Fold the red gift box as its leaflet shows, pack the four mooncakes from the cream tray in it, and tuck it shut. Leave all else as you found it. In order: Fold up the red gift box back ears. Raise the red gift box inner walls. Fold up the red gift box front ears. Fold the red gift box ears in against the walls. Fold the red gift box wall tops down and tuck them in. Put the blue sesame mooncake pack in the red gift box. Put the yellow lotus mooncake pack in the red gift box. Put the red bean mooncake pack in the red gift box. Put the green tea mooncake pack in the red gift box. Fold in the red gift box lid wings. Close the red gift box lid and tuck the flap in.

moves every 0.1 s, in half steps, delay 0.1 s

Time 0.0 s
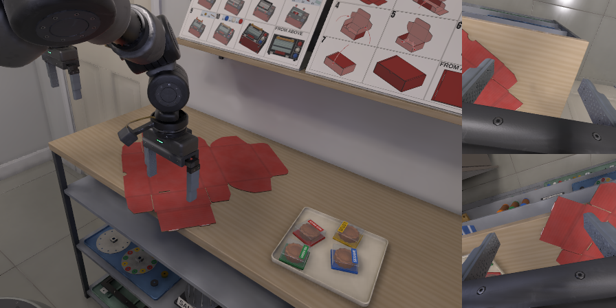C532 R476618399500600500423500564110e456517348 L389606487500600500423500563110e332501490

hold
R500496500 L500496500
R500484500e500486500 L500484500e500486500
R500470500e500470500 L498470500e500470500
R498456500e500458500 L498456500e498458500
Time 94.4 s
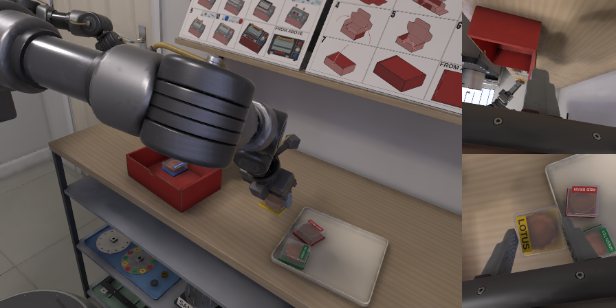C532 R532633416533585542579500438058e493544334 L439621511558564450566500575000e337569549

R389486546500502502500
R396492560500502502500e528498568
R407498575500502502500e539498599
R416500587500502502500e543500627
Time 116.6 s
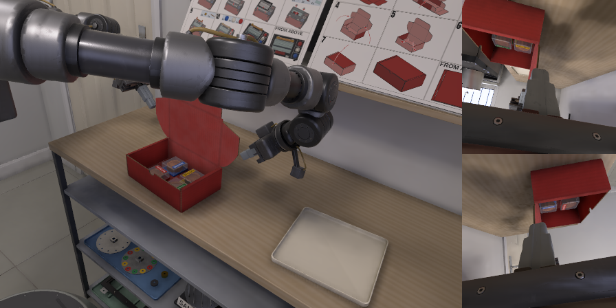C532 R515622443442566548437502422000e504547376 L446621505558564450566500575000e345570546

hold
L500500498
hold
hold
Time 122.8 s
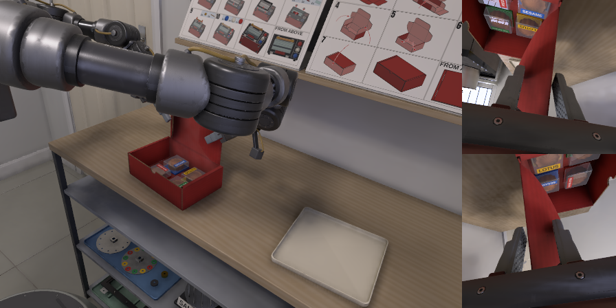C532 R495621462442564550434500425042e503555374 L466621487558564450566500575044e365570534

hold
R500498498 L498500502
R507500489 L487500505
R514500476 L475500511
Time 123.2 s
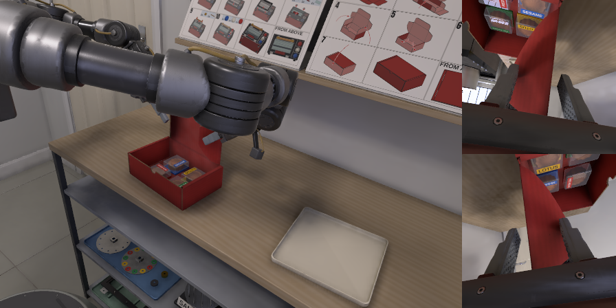C532 R495621461442564550434500424052e503555374 L466621487558564450566500575052e365570534

R517500469 L466500515
R520498468 L463500516
R525498471 L466500521
R529500474 L471500526
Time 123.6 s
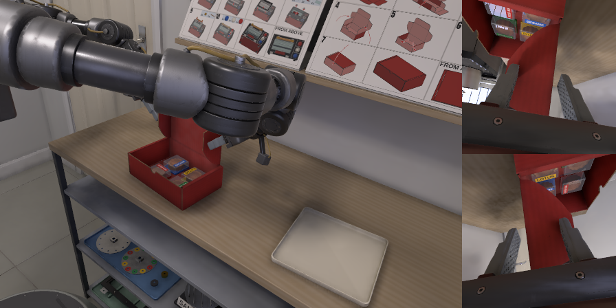C532 R499621455442564550434500425052e503554371 L459621490558564450566500575052e359571538

R520502484 L481500518
L492500506
hold
hold
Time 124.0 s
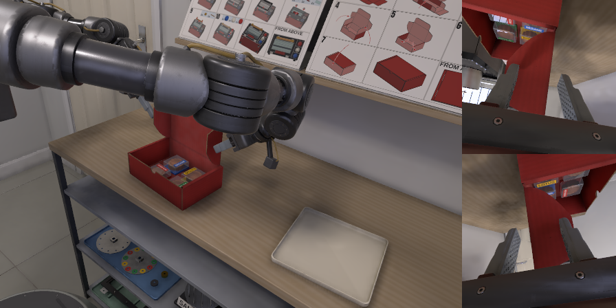C532 R502621452442564550434500425052e503553371 L455621494558564450566500575052e355571540

R500498500
R502492500500500500460 L500500502500500500460
R516464504500500498460 L502500517498500500460
R525432506499500496460 L505502534498500498460
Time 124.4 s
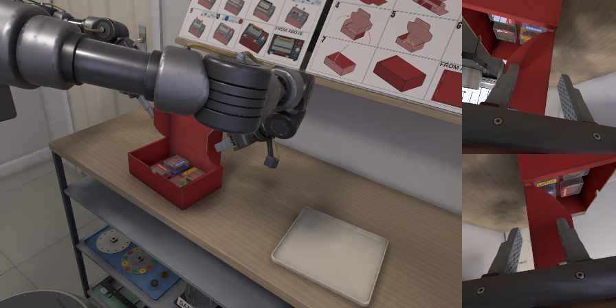C532 R503620452442564550434500425039e503553371 L455621494558564450566500575045e355571540

R517406508499500496468 L506508545498500498462
R500396508497500495500 L508516545497500497500
R490392508497500495500 L514528530497500495500
R485394511499500496500 L518540510497500495500
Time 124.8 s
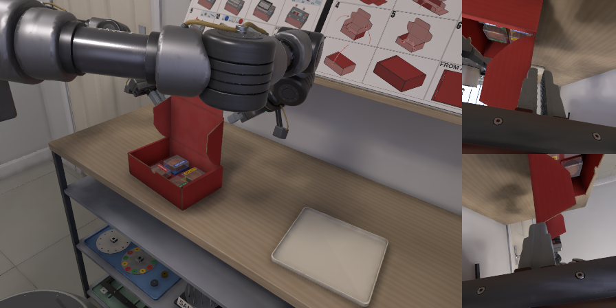C532 R505600454445567550434501425000e504544371 L457624503559562448566500575000e354571541

R471406526499500496500 L522548495
R453426545497500495500e501468513 L522548486498500498500
R435454561497500495500 L520548486497500497500
R424482571499500496500 L518548486497500497500
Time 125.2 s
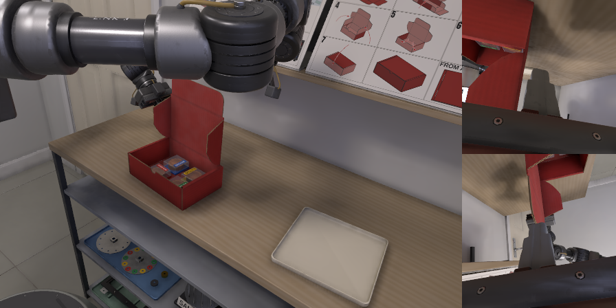C532 R498582461448570549434503425000e504535371 L462634501560560447566500575000e358576536

R417498577499500496500 L522544483
R421502576499500496500 L523542479498500498500
R422504572499500496500 L527532473
R422504570499502496500e496502561 L525522471
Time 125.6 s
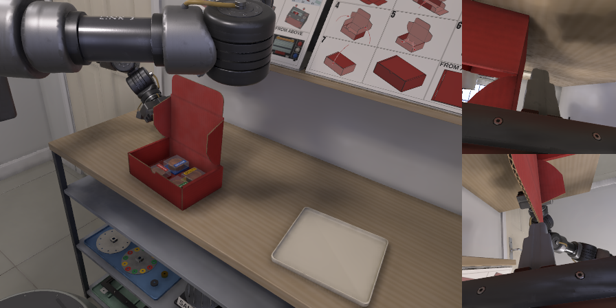C532 R481582476450572547434504425000e504537380 L466643498561558445567500575000e364581529

R430502564 L523512472
R446500549500500498500 L517506481
R469500528500500498500 L511502488
hold
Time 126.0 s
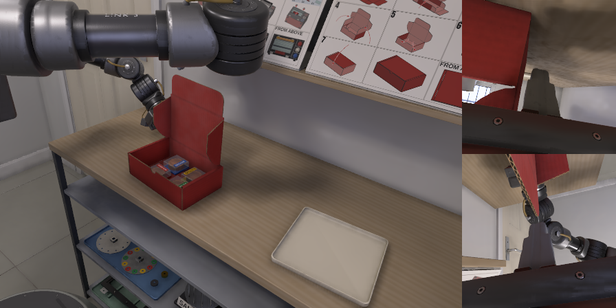C532 R468582488452574547434505425000e503537392 L471646493561557445567500575000e369583524

hold
hold
hold
hold
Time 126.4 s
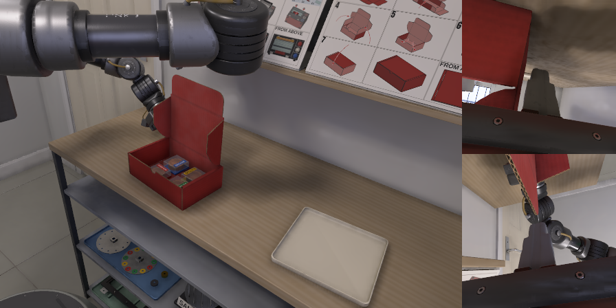C532 R468582488452574548434505425000e503537393 L471646492561558446567500575000e370583523

R500514500 L495500495
R502526500 L490498490
R502528500
R498520500 L497500497
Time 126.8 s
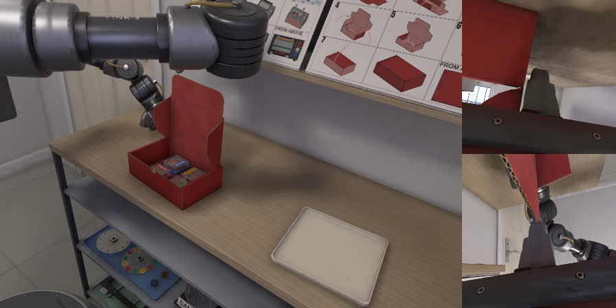C532 R468586489452574547434505425000e503539393 L470645491561558446566500575000e368583524

R488514489
R479512477
R470516469500500498500
R469520466
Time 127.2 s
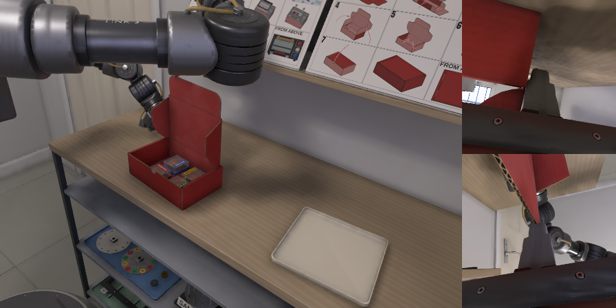C532 R465587486453573548434506426000e503541391 L470645491561558446566500575000e368584524

R467526464501500496500
R464530461
R462536459
R465540463
